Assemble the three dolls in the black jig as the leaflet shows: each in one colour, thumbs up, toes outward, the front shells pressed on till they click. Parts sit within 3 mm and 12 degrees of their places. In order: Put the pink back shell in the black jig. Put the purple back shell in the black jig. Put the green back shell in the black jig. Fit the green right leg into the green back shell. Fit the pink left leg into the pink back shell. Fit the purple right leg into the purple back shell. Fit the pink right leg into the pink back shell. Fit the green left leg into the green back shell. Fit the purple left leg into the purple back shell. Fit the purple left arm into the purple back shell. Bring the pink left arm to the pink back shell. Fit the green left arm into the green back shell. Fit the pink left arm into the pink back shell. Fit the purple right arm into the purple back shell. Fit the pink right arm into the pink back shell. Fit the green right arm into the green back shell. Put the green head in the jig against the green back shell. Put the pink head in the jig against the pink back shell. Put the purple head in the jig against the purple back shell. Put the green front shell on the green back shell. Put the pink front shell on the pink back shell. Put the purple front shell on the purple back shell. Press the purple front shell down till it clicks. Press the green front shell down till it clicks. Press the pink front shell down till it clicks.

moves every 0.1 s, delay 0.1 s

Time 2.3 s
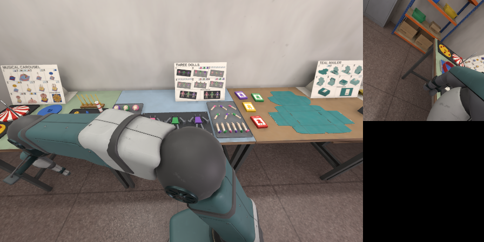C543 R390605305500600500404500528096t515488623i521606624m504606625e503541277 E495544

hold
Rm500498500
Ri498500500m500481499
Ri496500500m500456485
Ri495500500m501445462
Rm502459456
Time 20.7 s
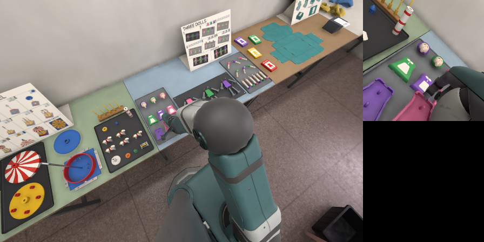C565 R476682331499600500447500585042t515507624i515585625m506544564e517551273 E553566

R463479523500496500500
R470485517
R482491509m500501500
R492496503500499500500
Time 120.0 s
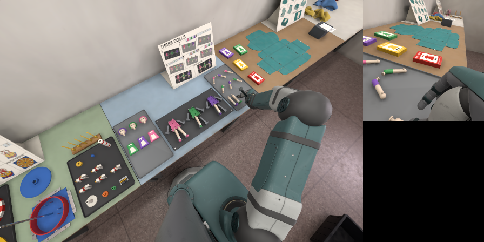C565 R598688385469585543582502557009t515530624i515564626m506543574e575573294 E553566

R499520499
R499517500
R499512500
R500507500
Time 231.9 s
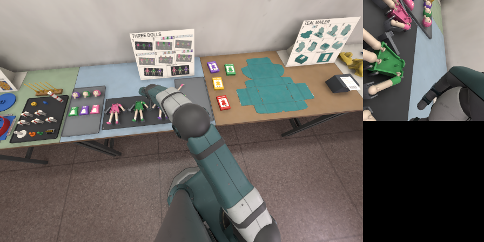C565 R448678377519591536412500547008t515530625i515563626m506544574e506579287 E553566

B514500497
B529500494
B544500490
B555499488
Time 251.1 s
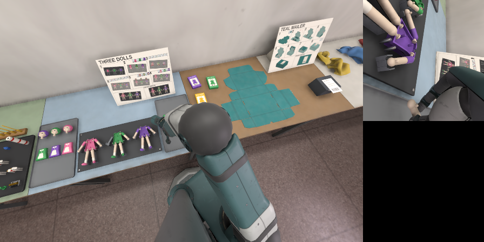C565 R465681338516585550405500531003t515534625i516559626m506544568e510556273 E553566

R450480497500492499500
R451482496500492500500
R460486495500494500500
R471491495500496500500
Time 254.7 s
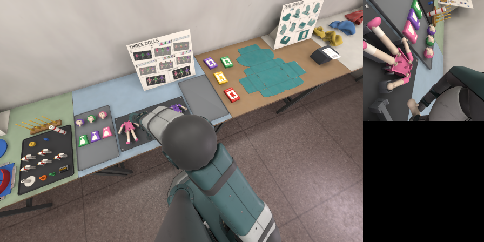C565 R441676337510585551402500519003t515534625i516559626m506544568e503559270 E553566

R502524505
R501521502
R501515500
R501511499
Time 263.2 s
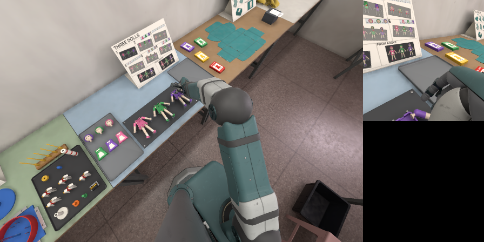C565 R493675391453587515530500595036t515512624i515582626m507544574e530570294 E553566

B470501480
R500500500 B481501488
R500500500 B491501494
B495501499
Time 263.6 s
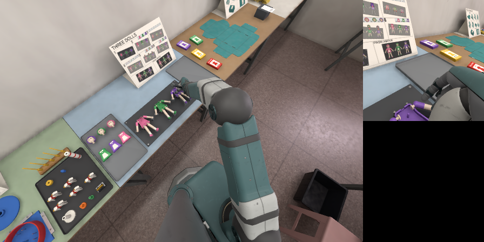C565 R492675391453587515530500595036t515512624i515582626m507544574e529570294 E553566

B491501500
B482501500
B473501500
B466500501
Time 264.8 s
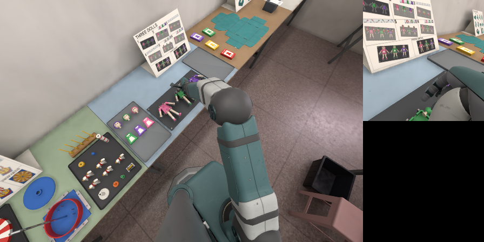C565 R492675391453587515530500595036t515512624i515582626m507544574e529570294 E553566

B424500499
B423500497
B423500497
B425500497
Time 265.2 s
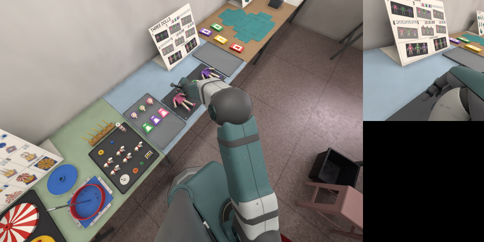C565 R492675391453587515530500595036t515512624i515582626m507544574e529570294 E553566

B427500496
B430500496
B433500497
B438500497
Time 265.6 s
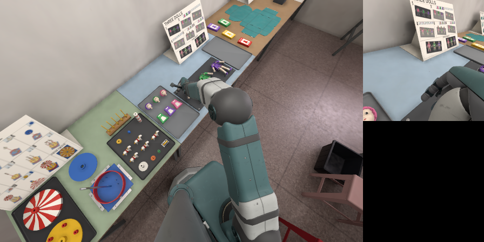C565 R492675391453587515530500595036t515512624i515582626m507544574e529570294 E553566

B442500497
B449500497
B455500498
B462500498
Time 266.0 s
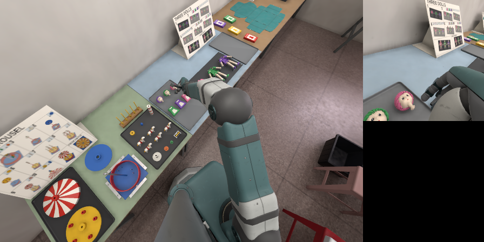C565 R492675391453587515530500595036t515512624i515582626m507544574e530570294 E553566

B469500499
B476500499
B485500499
B493500499
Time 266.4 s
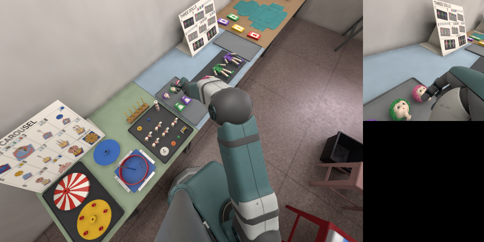C565 R492675391453587515530500595036t515512624i515582626m507544574e530570294 E553566

hold
hold
R497502506t500499500 B500500500
R492505513500499499500
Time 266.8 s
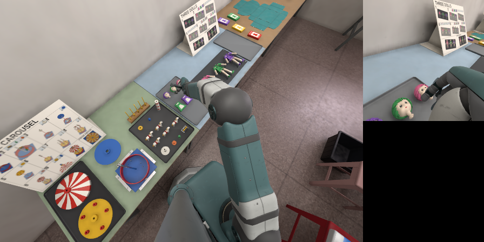C565 R492675392452587515530500595037t515511624i515582626m507544574e529571294 E553566

R487510523500498499500
R483513529500498499500
R485517526500498499500
R489518518
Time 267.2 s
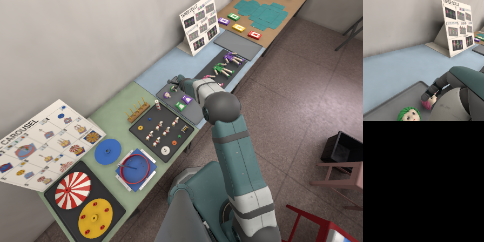C565 R486681401454588512527501596037t515511624i515582626m507544574e526583299 E553566

R495520510501499500500
R499521504
R500520500
R500517499
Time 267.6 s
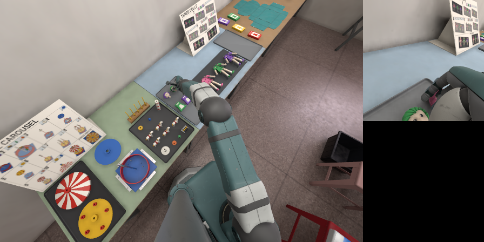C565 R484689404454588513526500597037t515511624i515582626m507544574e525592301 E553566

R500512500
R501508500
hold
hold
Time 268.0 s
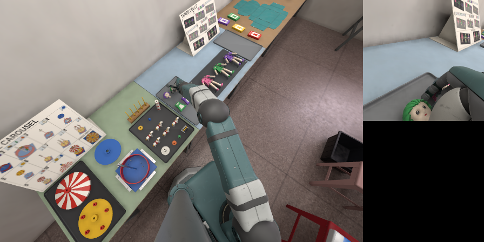C565 R484693404454588513526500597037t515511624i515582626m507544574e525594302 E553566

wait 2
Rt500505500i500496500
hold
Rt500505500i500495500
Rt500504500i500495500
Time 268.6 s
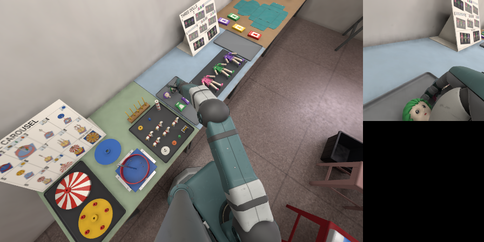C565 R485693404454588513526500596031t515515624i515578626m507544574e525594302 E553566

Rt500504500i500494500
Rt500504500i500494500
Rt500502499i500497499
Rt500506499i500494499m500500498
Rt501510499i501490498m500500497
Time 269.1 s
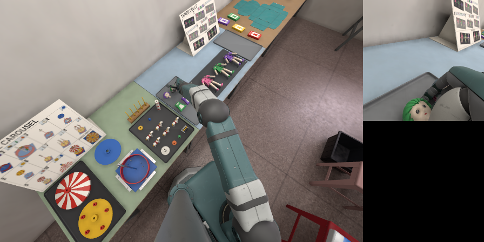C565 R485693404454588513526500596028t515517624i515574625m507544574e525594302 E553566

Rm500500497
Rt501512498i502489498m500500497
Ri501489498m500500497
R500499500m500500497
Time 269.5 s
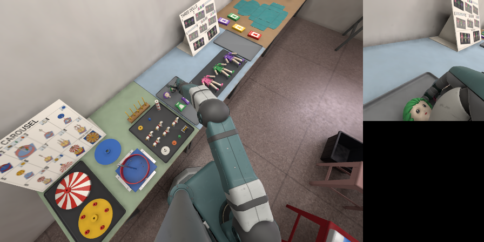C565 R485693404454588513526500596026t515518624i516573625m507544569e525594302 E553566

R500497500m500500497
R500492500
R500482500t500511499m500500497
R498473499
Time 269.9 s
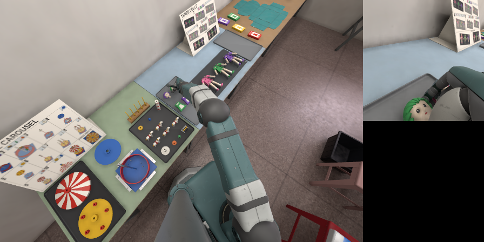C565 R484689404454588513526500596026t515518624i515573625m507544566e525592301 E553566

R492466497500499500500m500500497
R484465495499498500500
R481471494499498500500
R483482494499498500500
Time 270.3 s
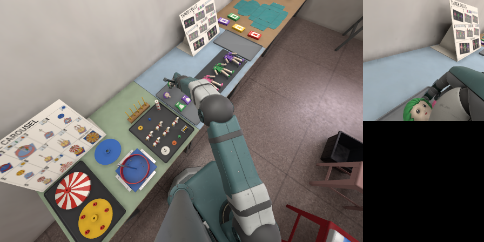C565 R479676402453588511524500597026t515518624i515573625m507544563e524583298 E553566

R489491497
hold
hold
hold
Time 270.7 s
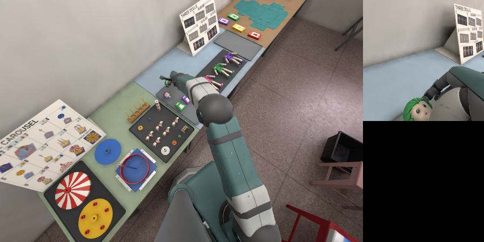C565 R477674402453588510523501597026t515518624i515573625m507544563e523582297 E553566

hold
B505500500
B514500500
R501500500 B525500501
B535500501
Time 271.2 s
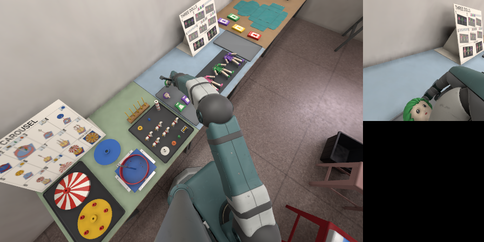C565 R477674402453588510523501597026t515518624i515573625m507544563e525582299 E553566

B544500501
B552500501
B559500501
B565500501
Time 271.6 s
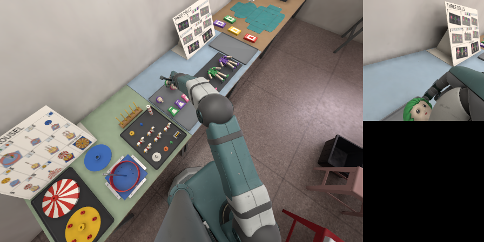C565 R477674402453588510523501597026t515518624i515573625m507544563e526582299 E553566

B570500502
B572500502
B573500503
B573500502
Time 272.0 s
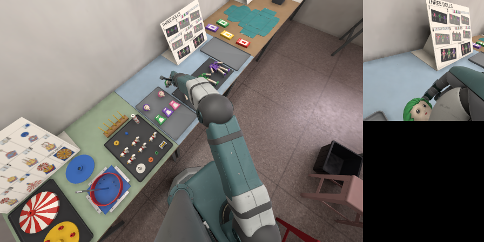C565 R477674401453588510523501597026t515518624i515573625m507544563e526582299 E553566

R500500500501500500500 B571500502
B567500502
R500500499500500500500 B562500502
B555500502
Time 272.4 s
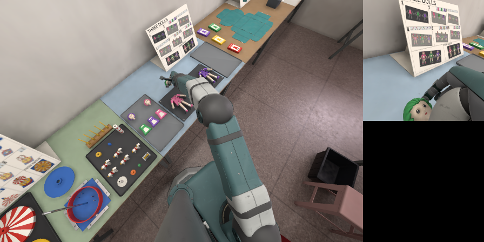C565 R477674401453587511523500597026t515518624i515573625m507544563e525582299 E553566

B547500502
B538500501
B529500501
B518500500
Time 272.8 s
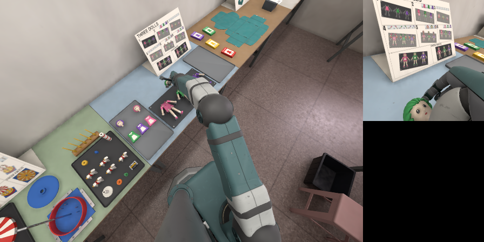C565 R476674401453587511523501597026t515518624i515573625m507544563e524582298 E553566

B508500500
hold
hold
hold
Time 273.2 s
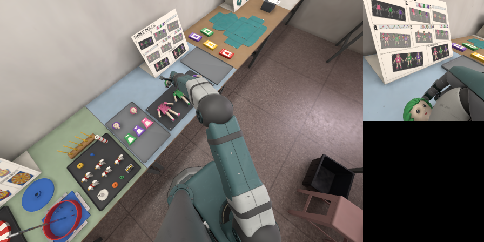C565 R477674401453587511523500597026t515518624i515573625m507544563e523582297 E553566

hold
R506504501500501500500
R512510502500502500500
R518518503499503500500
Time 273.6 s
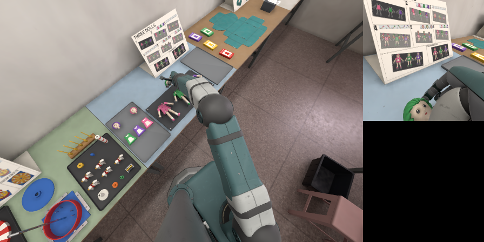C565 R477675402453587511523500597026t515518624i515573625m507544563e523582298 E553566

R519523503499503500500
R513524502
R507523501
R503518500
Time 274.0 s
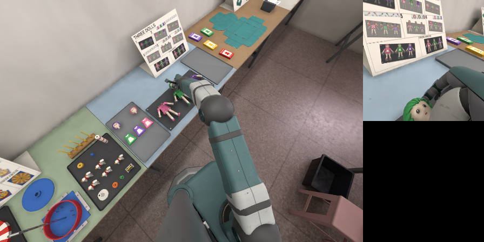C565 R484684403453588512527501596026t515518624i515573625m507544563e525588300 E553566

R502512500
R501505500500500500500
hold
hold
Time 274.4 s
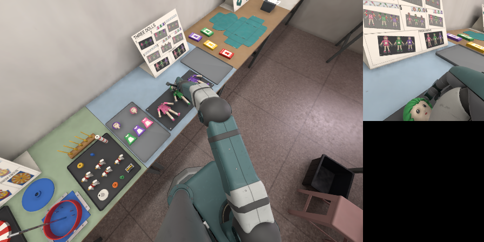C565 R484689403453588512527501596026t515518624i515573625m507544563e525591301 E553566

hold
R500501500
R500503500
R499505499
R499505499
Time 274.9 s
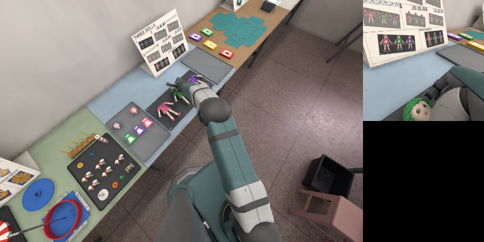C565 R484690403453588512527502596026t515518624i515573625m507544563e525592301 E553566

R500505499
R501504500
hold
hold
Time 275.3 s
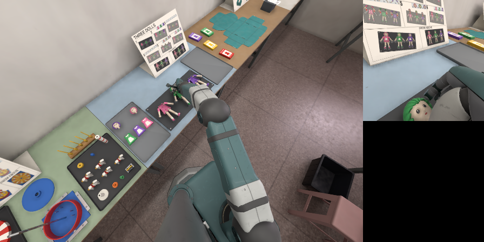C565 R484692403453588512527502596026t515518624i515573625m507544563e525593301 E553566

hold
Rt501506499i501495499
Rt499500500i500499500
Rt500498500i500502500
Rt500496500i500504500
Rt500494500i500507500m500500503
Rt500495500m500500506
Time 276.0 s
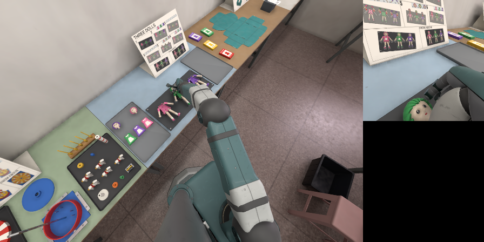C565 R484692403453588512527502596031t515515624i515577625m507544563e525593301 E553566

Rt500498500i500503500m500499507
Rm500500506
R500498500t501501500m500500505
R500495500
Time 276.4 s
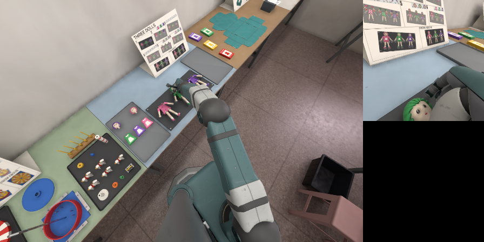C565 R484692403453588512527502596036t514512624i515581625m507543571e525593301 E553566

R500488499
R500480499
R505473499500501501500
R514471497500503501500
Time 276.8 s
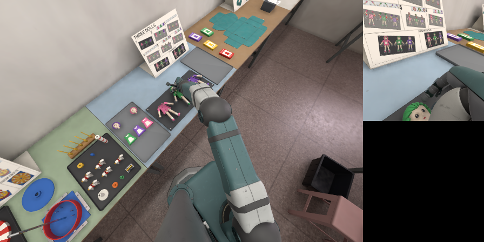C565 R484686403453588512527501596035t515512624i515581625m507544574e526587300 E553566

R526475495500504501500
R537481492501505501500m500500501
R538488491501506501500
R530492492501505501500
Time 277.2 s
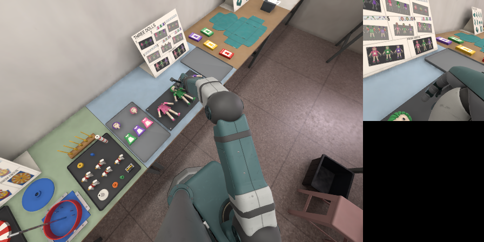C565 R496677400453587516533501594035t515512624i515581625m507544574e532576297 E553566

R519496495
hold
hold
hold
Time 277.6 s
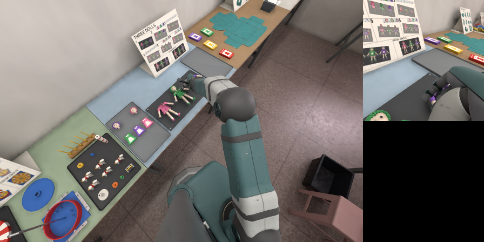C565 R502675399453586518537500593035t515512624i515581625m507544574e534573296 E553566

hold
R501499500500500500500
hold
R501499501
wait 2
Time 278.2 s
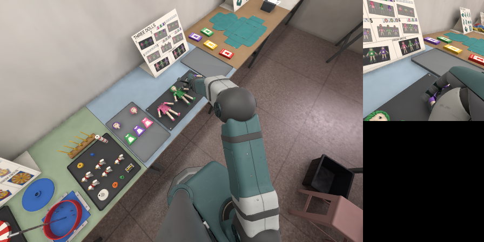C565 R503675399453587518537500593035t515512624i515581625m507544574e534573297 E553566

hold
B498500501
B490500502
B478500503
B465500504
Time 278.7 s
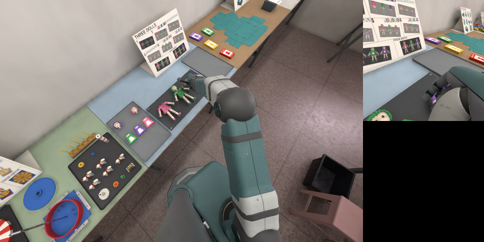C565 R502675399453586518537501593035t515512624i515581625m507544574e533573296 E553566

B455500506
B446500508
B439499509
B433499509
